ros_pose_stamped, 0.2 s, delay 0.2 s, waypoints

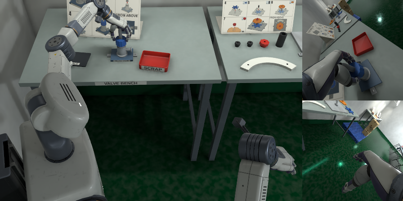R 607 -213 237, 0 0 -100, 100 0 0, 96, tips 15 -12 123, 21 106 124, 4 106 125, -13 107 122, -28 104 102. L 440 744 115, 0 0 -100, -94 34 0, 51, tips 15 -13 125, 24 -78 126, 6 -79 126, -10 -40 66, -21 -39 60. Base. Camera 117 -511 1046, 25 63 -74, 93 -36 0
right_pose: {position: {x: 0.6073, y: -0.2126, z: 0.2367}, orientation: {x: -0.707, y: -0.707, z: 0.000, w: 0.000}}
right_gripper: {position: 0.0960}
right_thumb: {thumb_x: 0.0149, thumb_y: -0.0120, thumb_z: 0.1231}
right_index: {index_x: 0.0211, index_y: 0.1056, index_z: 0.1242}
right_middle: {middle_x: 0.0039, middle_y: 0.1063, middle_z: 0.1253}
right_ring: {ring_x: -0.0125, ring_y: 0.1067, ring_z: 0.1216}
right_little: {little_x: -0.0281, little_y: 0.1044, little_z: 0.1022}
left_pose: {position: {x: 0.4396, y: 0.7439, z: 0.1146}, orientation: {x: -0.575, y: 0.818, z: 0.001, w: 0.002}}
left_gripper: {position: 0.0507}
left_thumb: {thumb_x: 0.0149, thumb_y: -0.0129, thumb_z: 0.1249}
left_index: {index_x: 0.0240, index_y: -0.0780, index_z: 0.1260}
left_middle: {middle_x: 0.0058, middle_y: -0.0791, middle_z: 0.1256}
left_ring: {ring_x: -0.0102, ring_y: -0.0398, ring_z: 0.0662}
left_little: {little_x: -0.0213, little_y: -0.0388, little_z: 0.0597}
base: {forward: 0.0000, left: 0.0000, turn_left: 0.000}

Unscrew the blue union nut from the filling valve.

right_pose: {position: {x: 0.6074, y: -0.2127, z: 0.2365}, orientation: {x: -0.707, y: -0.707, z: 0.000, w: 0.000}}
left_pose: {position: {x: 0.4405, y: 0.7438, z: 0.1145}, orientation: {x: -0.791, y: 0.612, z: 0.000, w: 0.000}}
left_gripper: {position: 0.0318}
left_thumb: {thumb_x: 0.0176, thumb_y: -0.0453, thumb_z: 0.1170}
left_index: {index_x: 0.0220, index_y: -0.0607, index_z: 0.1220}
left_middle: {middle_x: 0.0059, middle_y: -0.0644, middle_z: 0.1210}
left_ring: {ring_x: -0.0101, ring_y: -0.0401, ring_z: 0.0612}
left_little: {little_x: -0.0201, little_y: -0.0393, little_z: 0.0550}
base: {forward: 0.0000, left: 0.0001, turn_left: 0.000}
